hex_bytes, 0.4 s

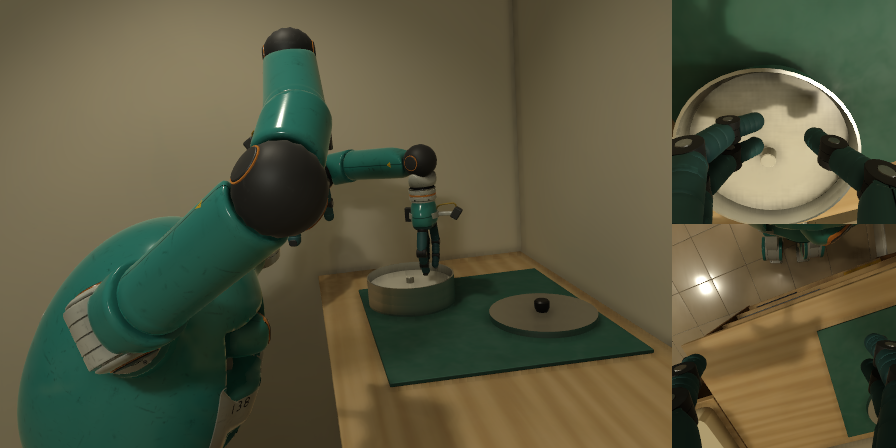R -56 164 797, 0 100 0, 22 0 97, 126, tips 0 -75 146, 12 74 147, -12 74 147. L 169 374 1219, 0 100 1, -35 1 -94, 33, tips 0 26 145, 12 -24 147, -12 -25 147. Base. Camera 476, -2 21 98, 99 10 0

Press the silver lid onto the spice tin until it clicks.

800800800800800800000800800800800800800800800800C3D9158087E8811802BBD800800800800800800800800800800800800
